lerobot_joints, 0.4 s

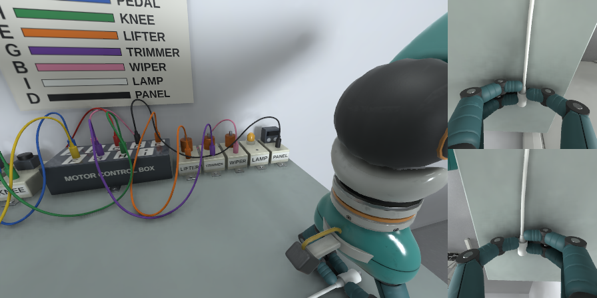R joints 96 52 -112 127 -112 66 -95, 320 -183 800, 5 -17 -98, 96 27 1, 6, tips 0 -13 128, 12 10 129, -12 12 130. L joints 67 108 -104 127 -115 50 -127, 228 495 800, -2 17 -98, -99 -14 0, 6, tips 0 13 128, 12 -8 129, -12 -12 130. Torso joints 477. Base. Head -7 25. Camera 199 -11 1063, 90 -11 -42, -12 -99 0
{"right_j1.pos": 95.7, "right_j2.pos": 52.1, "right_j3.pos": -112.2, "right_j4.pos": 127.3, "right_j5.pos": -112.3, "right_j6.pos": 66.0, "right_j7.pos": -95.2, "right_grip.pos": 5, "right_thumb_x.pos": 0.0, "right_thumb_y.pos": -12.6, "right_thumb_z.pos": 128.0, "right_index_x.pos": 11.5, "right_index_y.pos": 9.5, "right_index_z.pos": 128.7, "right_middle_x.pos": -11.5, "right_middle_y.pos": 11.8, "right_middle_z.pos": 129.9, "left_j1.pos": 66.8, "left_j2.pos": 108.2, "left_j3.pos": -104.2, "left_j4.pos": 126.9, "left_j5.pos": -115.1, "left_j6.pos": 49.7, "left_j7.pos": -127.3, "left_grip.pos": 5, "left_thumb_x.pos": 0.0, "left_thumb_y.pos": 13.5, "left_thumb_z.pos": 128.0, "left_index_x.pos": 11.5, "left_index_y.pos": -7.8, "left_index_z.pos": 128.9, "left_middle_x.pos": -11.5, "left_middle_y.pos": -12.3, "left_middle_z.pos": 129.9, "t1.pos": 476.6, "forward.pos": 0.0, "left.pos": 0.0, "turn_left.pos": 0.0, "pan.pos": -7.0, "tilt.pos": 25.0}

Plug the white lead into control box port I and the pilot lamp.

{"right_j1.pos": 95.7, "right_j2.pos": 52.0, "right_j3.pos": -112.3, "right_j4.pos": 127.3, "right_j5.pos": -112.3, "right_j6.pos": 66.1, "right_j7.pos": -95.2, "right_grip.pos": 0, "right_thumb_x.pos": 0.0, "right_thumb_y.pos": 2.4, "right_thumb_z.pos": 117.9, "right_index_x.pos": 11.5, "right_index_y.pos": -2.5, "right_index_z.pos": 122.2, "right_middle_x.pos": -11.5, "right_middle_y.pos": -1.9, "right_middle_z.pos": 122.4, "left_j1.pos": 66.8, "left_j2.pos": 108.0, "left_j3.pos": -104.3, "left_j4.pos": 126.8, "left_j5.pos": -115.1, "left_j6.pos": 49.7, "left_j7.pos": -127.3, "left_grip.pos": 0, "left_thumb_x.pos": 0.0, "left_thumb_y.pos": -1.2, "left_thumb_z.pos": 118.2, "left_index_x.pos": 11.5, "left_index_y.pos": 5.1, "left_index_z.pos": 121.9, "left_middle_x.pos": -11.5, "left_middle_y.pos": 1.3, "left_middle_z.pos": 122.1, "t1.pos": 476.5, "forward.pos": 0.0, "left.pos": 0.0, "turn_left.pos": 0.0, "pan.pos": -6.9, "tilt.pos": 25.0}
